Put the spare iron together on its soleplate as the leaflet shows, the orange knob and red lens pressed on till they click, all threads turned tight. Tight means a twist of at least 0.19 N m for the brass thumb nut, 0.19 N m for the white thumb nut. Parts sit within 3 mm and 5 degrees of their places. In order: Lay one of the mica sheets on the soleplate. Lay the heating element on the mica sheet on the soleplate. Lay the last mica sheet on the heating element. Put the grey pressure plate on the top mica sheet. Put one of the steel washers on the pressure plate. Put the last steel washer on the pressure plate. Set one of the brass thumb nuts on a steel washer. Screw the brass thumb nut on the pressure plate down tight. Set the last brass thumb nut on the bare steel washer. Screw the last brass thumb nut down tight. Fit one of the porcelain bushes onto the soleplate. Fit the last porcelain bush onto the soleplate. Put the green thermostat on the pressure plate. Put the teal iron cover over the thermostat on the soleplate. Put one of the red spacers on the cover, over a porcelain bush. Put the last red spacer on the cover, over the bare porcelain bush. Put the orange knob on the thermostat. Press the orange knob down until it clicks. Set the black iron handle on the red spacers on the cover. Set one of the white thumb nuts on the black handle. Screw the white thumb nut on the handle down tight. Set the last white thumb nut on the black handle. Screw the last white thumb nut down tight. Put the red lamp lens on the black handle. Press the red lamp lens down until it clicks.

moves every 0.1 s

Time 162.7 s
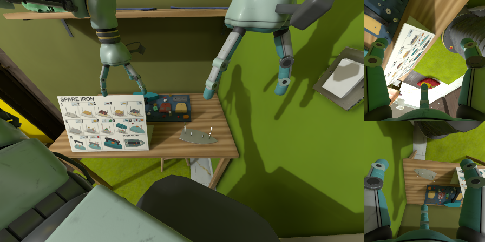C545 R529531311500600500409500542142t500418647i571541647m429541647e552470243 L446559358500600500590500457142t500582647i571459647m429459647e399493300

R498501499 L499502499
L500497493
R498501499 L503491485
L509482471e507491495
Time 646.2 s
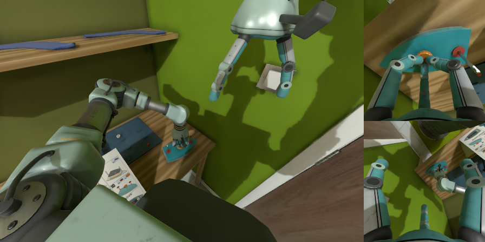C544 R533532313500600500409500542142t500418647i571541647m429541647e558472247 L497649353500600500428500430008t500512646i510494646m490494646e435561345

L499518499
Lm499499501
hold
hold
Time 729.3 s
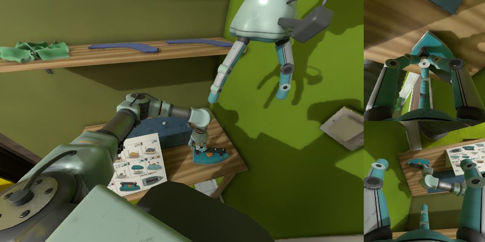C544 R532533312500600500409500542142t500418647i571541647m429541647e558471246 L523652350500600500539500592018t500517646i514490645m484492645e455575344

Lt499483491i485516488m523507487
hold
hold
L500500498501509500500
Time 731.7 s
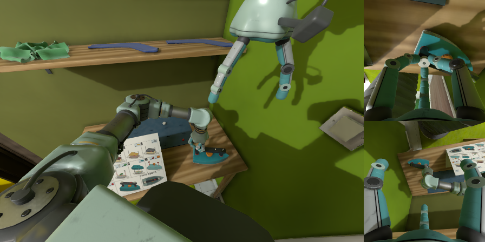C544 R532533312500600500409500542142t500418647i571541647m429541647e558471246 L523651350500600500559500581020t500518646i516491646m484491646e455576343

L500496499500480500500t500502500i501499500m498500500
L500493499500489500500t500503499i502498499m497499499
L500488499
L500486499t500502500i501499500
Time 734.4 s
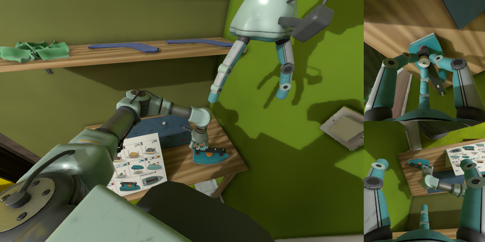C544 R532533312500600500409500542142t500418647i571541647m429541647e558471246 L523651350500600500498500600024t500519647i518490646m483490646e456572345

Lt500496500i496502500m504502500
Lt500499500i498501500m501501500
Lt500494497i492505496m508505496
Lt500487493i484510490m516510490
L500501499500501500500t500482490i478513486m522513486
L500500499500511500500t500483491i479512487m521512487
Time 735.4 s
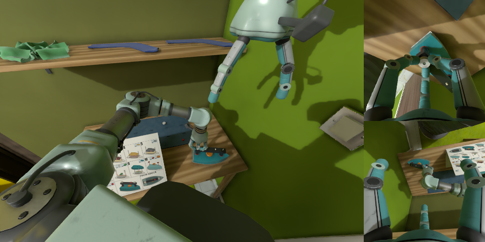C544 R532533312500600500409500542142t500418647i571541647m429541647e558471246 L523651350500600499528500596018t500517646i512489645m483494646e456573344

L501500498500513500500i485516488m524507487
L501500498500504500500
Li487518489m525504487
hold
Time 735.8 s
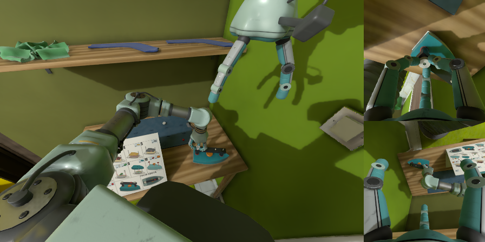C544 R532533312500600500409500542142t500418647i571541647m429541647e558471245 L523651350500600500538500593018t500517646i511488645m482495646e456574344

L501499498500503500500i488519489m526503487
L501500498500514500500
L501500498500525500500
L501500498500523500500t499484492i488520489m527502487
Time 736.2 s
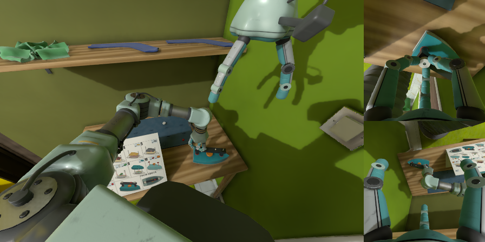C544 R532533312500600500409500542142t500418647i571541647m429541647e558471245 L523651350500600500553500585018t500517646i512489645m482495646e455574344

L501500498500514500500
Lt499484491i489521488m527502486
hold
Lt499483491i487523487m525500487
L499500500500502500500t499483492m524499489
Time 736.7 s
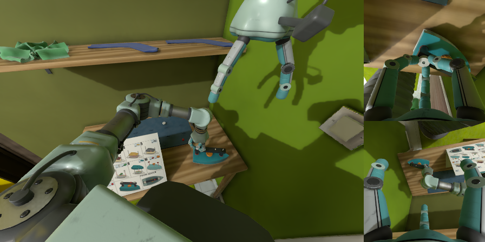C544 R532533312500600500409500542142t500418647i571541647m429541647e558471246 L523651349500600499559500581018t500517646i514488646m485495645e455575344

L499499500500509500500
L499499500501516500500t499484491i486525486m524498488
L499500499501515500500
L499500499
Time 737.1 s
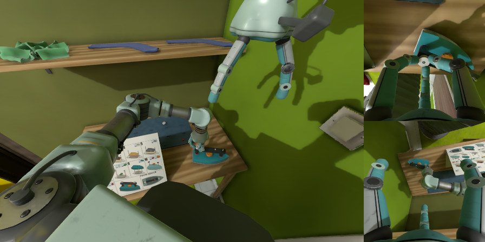C544 R532533312500600500409500542142t500418647i571541647m429541647e558471246 L523651350500600500569500572018t500517646i514488646m486496645e455575344

L500500498500504500500t499483491i487526486m524496489
hold
hold
Lt499482491m520502490
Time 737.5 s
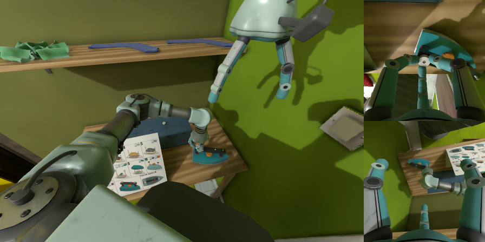C544 R532533312500600500409500542142t500418647i571541647m429541647e558471246 L523651350500600500571500571018t500518646i515489646m492487644e455576344

L500500499500502500500t499482491m515507491
L501500499500509500500m504511496
L502500498500516500500t499481490i487524486m495511501
L502501497500515500500t500480490i484516488m494513501
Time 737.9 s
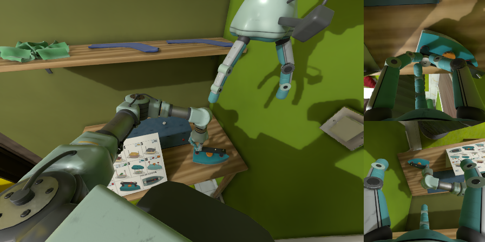C544 R532533312500600500409500542142t500418647i571541647m429541647e558471246 L523651350500600500576500565017t500518646i516502643m501485640e455576344

Lt500479489i485507492m496517499
L502502496500504500500t500483491i484492495m505519493
Li489489499
Lt500484492i488490498m504519494
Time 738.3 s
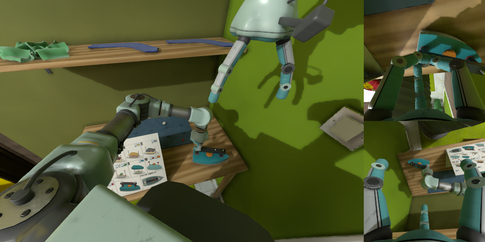C544 R532533312500600500409500542142t500418647i571541647m429541647e558471245 L523651350500600500581500558016t500516646i510511638m499483641e455576344

L501502496500498500500t500485492i490493498m505517494
L501502496499487500500t500490495i494490501m501515497
L501502496499475500500t500500499i503485505m491509502
L501501496500473499500t500507501i511481508m483505505
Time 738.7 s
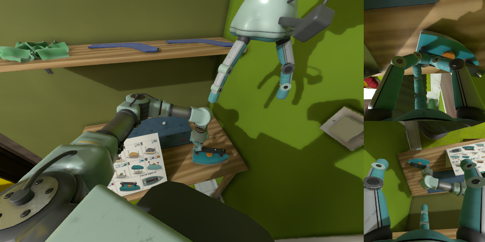C544 R532533312500600500409500542142t500418647i571541647m429541647e558471245 L523651350499600499574501568016t500516645i510509638m500482641e456575344

L500499497500479500500t500508501i513480509m480504506
L500496497500489500500i514478509m479505506
L500493498i514482507m485502503
L500489498500498500500i511484505m496502500
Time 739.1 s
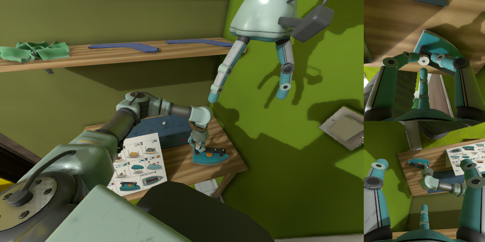C544 R532533312500600500409500542142t500418647i571541647m429541647e558471246 L523649350500600500560501580034t500524646i522488647m478487647e455573344

L500485499i500498500m501502499
L500489499i496504499
Lm502501500
L500499498t500499500
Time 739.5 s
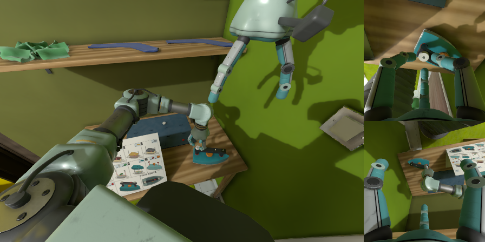C544 R532533312500600500409500542142t500418647i571541647m429541647e558471246 L523645350500600500559500580034t500524646i522487647m479488646e455571345

Lm501500500
hold
L499501500t500502500i501500500m499499500
L493500505500496500500
L485499512500492500500
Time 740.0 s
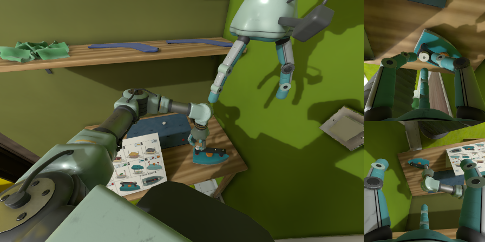C544 R532533312500600500409500542142t500418647i571541647m429541647e558471246 L523645350500600499559500581034t500525646i522487647m479488647e454571345

L473498523500485500500
L463497532500480500500
L455497540500475500500
L451496543500473500500
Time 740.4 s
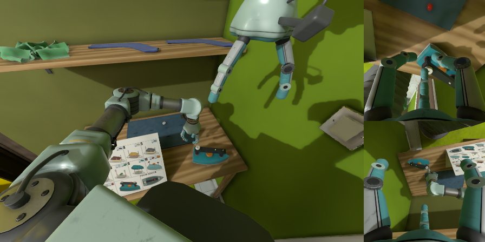C544 R532533312500600500409500542142t500418647i571541647m429541647e558471246 L511644360500600499540501592035t500525646i522487647m478488647e445569345

L453496542501474500500
L458496537501477500500
L468497528501482500500
L477498519500487501500
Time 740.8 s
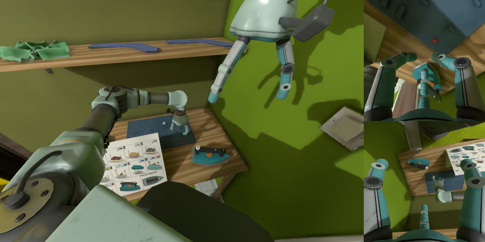C544 R532533312500600500409500542142t500418647i571541647m429541647e558471245 L496642374501600500512500599035t500525646i522487647m478488647e435567343

L488499510
hold
hold
hold
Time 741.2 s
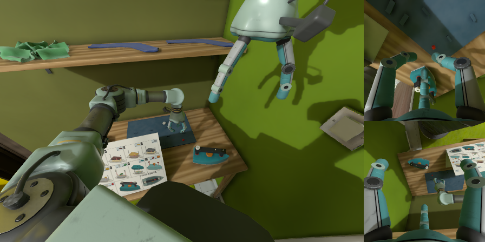C544 R532533312500600500409500542142t500418647i571541647m429541647e558471246 L493642377500600499506501600035t500525646i522487647m478488647e434567343

hold
hold
B500501496
B500505485
B499510469
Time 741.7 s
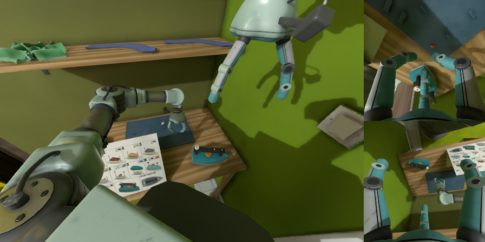C544 R532533312500600500409500542142t500418647i571541647m429541647e558471246 L493642377500600500507500600035t500525646i522487647m478488647e432567343

B499515453
L499501499 B499518440
B499521431
B498523426
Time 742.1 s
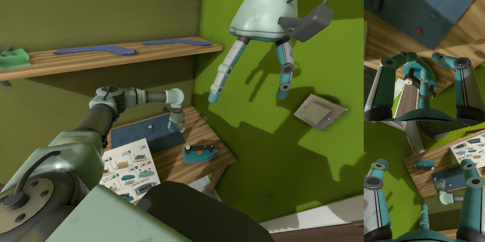C544 R532533312500600500409500542142t500418647i571541647m429541647e559471247 L493642377500600499507501600035t500525646i522487647m478488647e432567341

B498523426
B499522431
B499519440
B499515453
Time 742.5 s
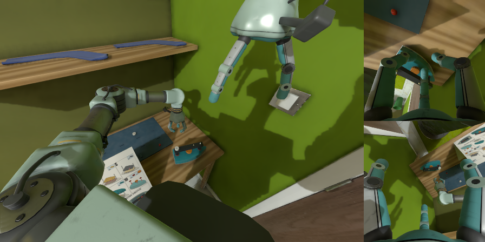C544 R533533312500600500409500542142t500418647i571541647m429541647e559471246 L493642377500600499507501600035t500525646i522487647m478488647e433567342

B499509468
B500504485
hold
hold
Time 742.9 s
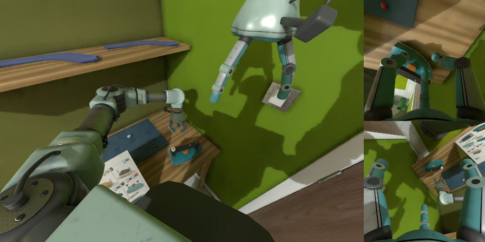C544 R533533312500600500409500542142t500418647i571541647m429541647e559471245 L493642377500600499507501600035t500525646i522487647m478488647e434567343

hold
hold
hold
hold
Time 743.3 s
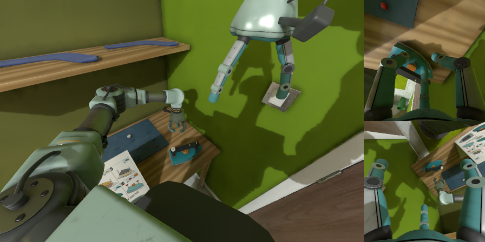C544 R532533312500600500409500542142t500418647i571541647m429541647e558471246 L493642377500600499507501600035t500525646i522487647m478488647e434567343

hold
hold
L490502500500496500500
L477504501500492500500
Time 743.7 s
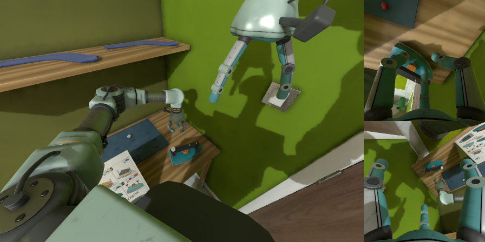C544 R532533312500600500409500542142t500418647i571541647m429541647e558471246 L491642377500600499504501600035t500525646i522487647m478488647e433567343

L458508504500486500500
L445510506500482500500
R499501498 L434512508500478500500
L429512508501476500500
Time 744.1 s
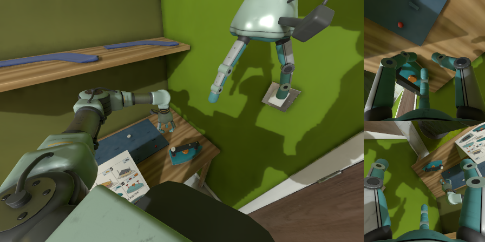C544 R532533312500600500409500542142t500418647i571541647m429541647e558471246 L473646379500600499482501598035t500525646i522487647m478488647e421568339

L427513508501474500500
L427513508501474500500
L426513507500474501500
L426513508500475501500e470498481
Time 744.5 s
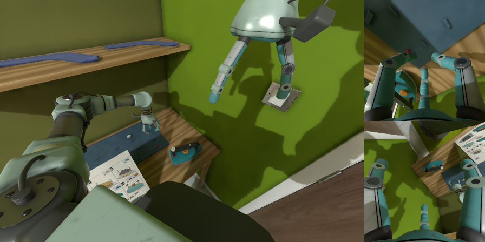C544 R533533312500600500409500542142t500418647i571541647m429541647e559471246 L447650383500600500453500588035t500525646i522487647m478488647e406569332

L426513508500475500500e475498484
L426513508500475500500
L426513508500475500500
L428514508500475501500
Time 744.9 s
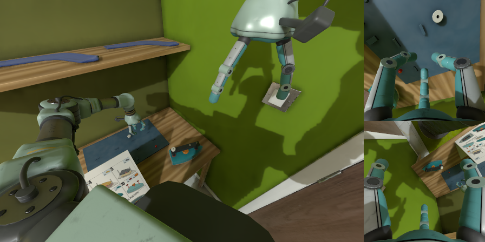C544 R533533312500600500409500542142t500418647i571541647m429541647e559471246 L421655386500600499429501570035t500525646i522487647m478488647e398569326

L434517508501477501500
L444521505501480501500
L464525503501487500500
L483525501
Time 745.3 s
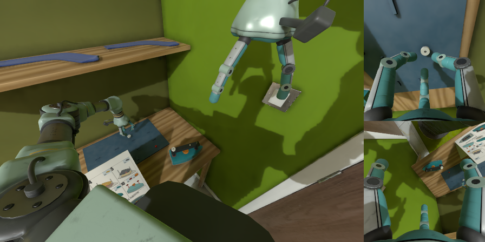C544 R533533312500600500409500542142t500418647i571541647m429541647e559471246 L403662388500600500415500553035t500525646i522487647m478488647e397573324

L497518499
hold
hold
hold
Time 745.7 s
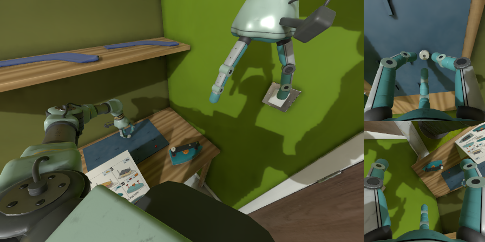C544 R533533312500600500409500542142t500418647i571541647m429541647e559471246 L403666388500600500415500553035t500525646i522487647m478488647e398575325

L500500498
L500501499
L501507500
L503513500
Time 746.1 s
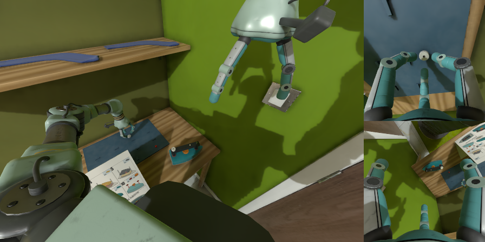C544 R533533312500600500409500542142t500418647i571541647m429541647e559471246 L403667389500600500415500553035t500525646i522487647m478488647e399576325

L503519499
L501520499
L501517499
L500512498
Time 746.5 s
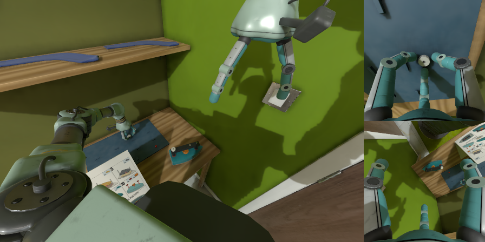C544 R533533312500600500409500542142t500418647i571541647m429541647e559471246 L403673389500600500415500553035t500525646i522487647m478488647e402580326

L501507498
L500503498
hold
hold
hold
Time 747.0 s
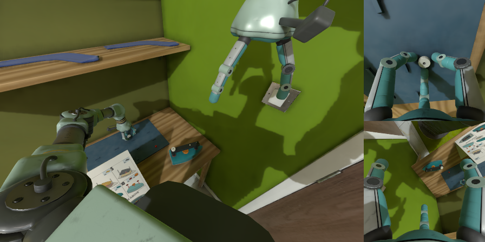C544 R533533312500600500409500542142t500418647i571541647m429541647e559471246 L403674389500600500415500553034t500525646i522487647m478488647e403582327

Lt500495500i496503500m504502500
hold
Lt500495500m504502500
Lt500495500i496502500m504502500
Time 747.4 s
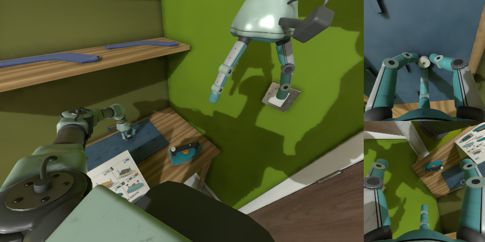C544 R533533312500600500409500542142t500418647i571541647m429541647e559471246 L403674389500600500415500553026t500520646i518490646m482489647e403582327

Lt500495500i496502500m504502500
Lt500495500i496502500m504502500
Lt500499499i498501499m502501499
Lt500496498i493504497m506504497
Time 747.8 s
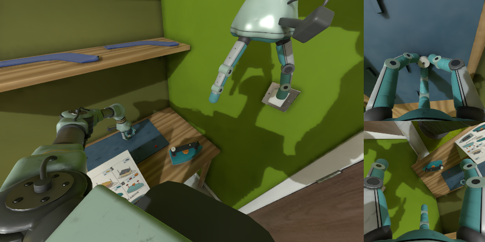C544 R533533312500600500409500542142t500418647i571541647m429541647e559471246 L403674389500600500415500553022t500518647i517490647m483490647e403582327

Lt500493496i489506494m510506494
Lt500492496m511506494
hold
L501499498
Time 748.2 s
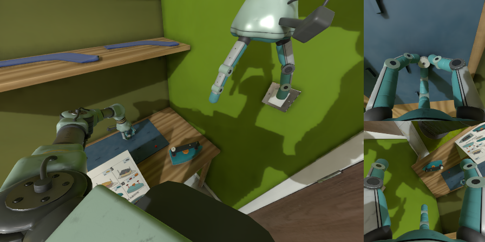C544 R533533312500600500409500542142t500418647i571541647m429541647e559471246 L403674389500600500415500553020t500517646i516491646m485491646e403582327

L501495498
L501490498
L500484498
L500480498e492484499
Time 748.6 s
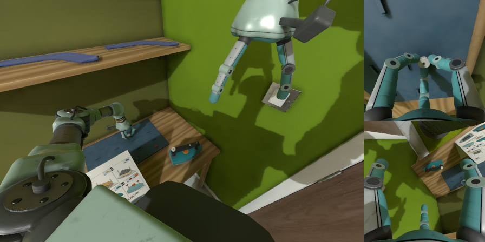C544 R533533312500600500409500542142t500418647i571541647m429541647e559471246 L403671388500600500415500553020t500517646i516491646m485491646e402580326

L500478498
L500478499m509506496
L501483499
L501490499
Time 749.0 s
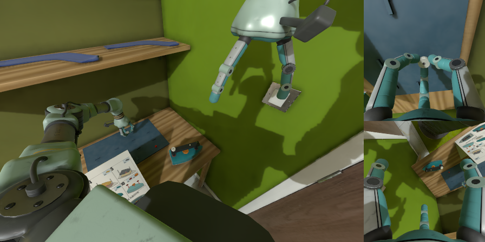C544 R533533312500600500409500542142t500418647i571541647m429541647e559471246 L403664389500600500415500553020t500517646i516491646m484491646e398574325

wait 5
L501499498
hold
hold
hold
L509498496500495500500
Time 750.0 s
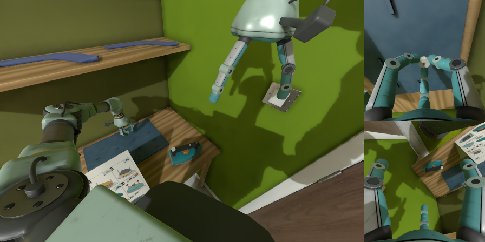C544 R533533312500600500409500542142t500418647i571541647m429541647e559471246 L403663388500600500415500553020t500517646i516491646m484491646e398574325

L520496494500489500500
L536492490500481501500
L548490486500474501500
L559487483500468500500
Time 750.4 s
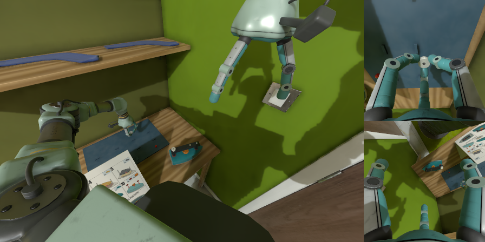C544 R533533312500600500409500542142t500418647i571541647m429541647e559471246 L413661386499600500407499536020t500517646i516491646m484491646e397571325

L565486481500464500500e508487509
L569486481500462499500e514488513
L570486481500461500500
L569486481499460500500
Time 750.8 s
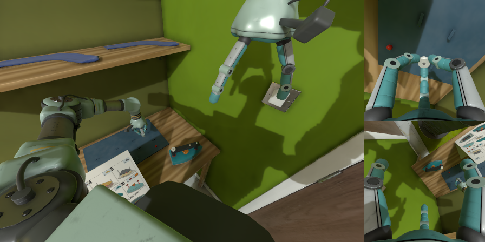C544 R533534312500600500409500542142t500418647i571541647m429541647e559471246 L436657380500600500400500493020t500517646i516491646m484491646e400567328

L569486480499460500500m509507495
L569486481500461499500
L569486480500461500500
L569486481500461500500e540488522
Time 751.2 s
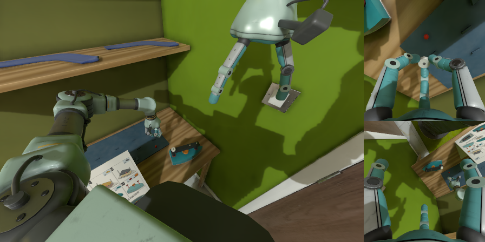C544 R533534312500600500409500542142t500418647i571541647m429541647e559471246 L460652374500600500414500449020t500517646i516491646m484491646e409565334

L570485481500461500500
L570485481500461500500
L570485480500461499500
L569486480500461499500
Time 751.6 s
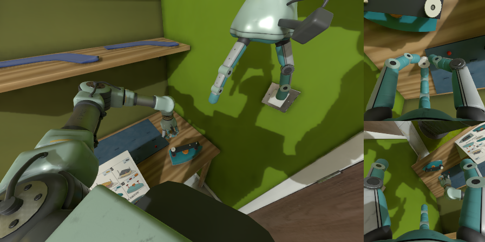C544 R532534312500600500409500542142t500418647i571541647m429541647e558471246 L484647368500600500446500416020t500517646i516491646m484491646e425561342

L569486480500460499500
L569486481500460500500
L568487481500461500500
L562493483500465500500
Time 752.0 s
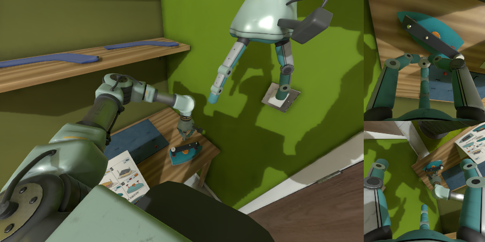C544 R532534312500600500409500542142t500418647i571541647m429541647e558471246 L508642361500600500490500401020t500517646i516491646m484491646e445556346

L552501485500471500500
L533512490500481500500
L516518494i491506496m510506495
L503516498
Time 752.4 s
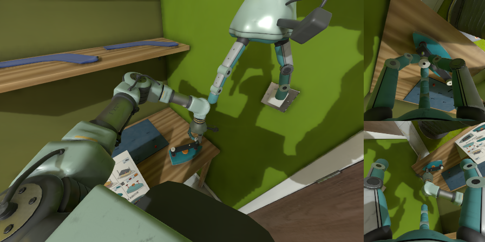C544 R532534312500600500409500542142t500418647i571541647m429541647e557471246 L521644358499600500517500401020t500517646i516491646m484491646e459557346

hold
hold
hold
hold
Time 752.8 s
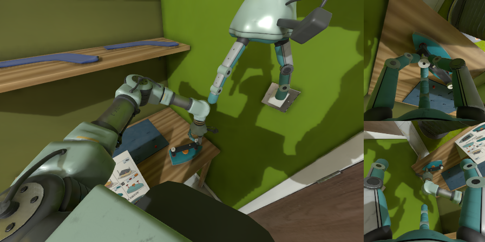C544 R532534312500600500409500542142t500418647i571541647m429541647e558471246 L522646358500600500517500401020t500517646i516491646m484491646e459558346

L502505499
L502508500
L502510500
L501508500
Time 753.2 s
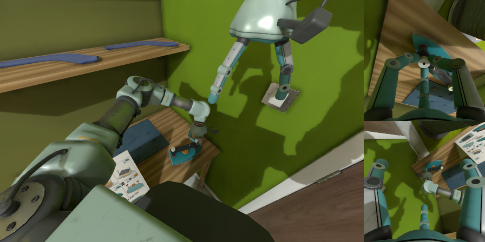C544 R532534312500600500409500542142t500418647i571541647m429541647e558471246 L522648358500600500517500401020t500517646i516491646m484491646e460560346

L501507499
L500505499
hold
L500503498
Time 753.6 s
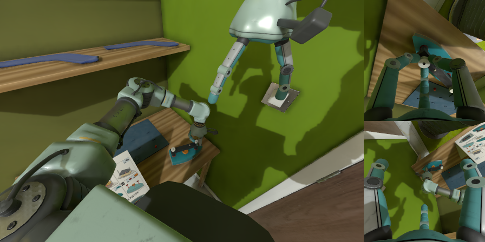C544 R532534312500600500409500542142t500418647i571541647m429541647e558471246 L522650358500600500517500401020t500517646i516491646m485491646e460561346

hold
hold
hold
L501502499
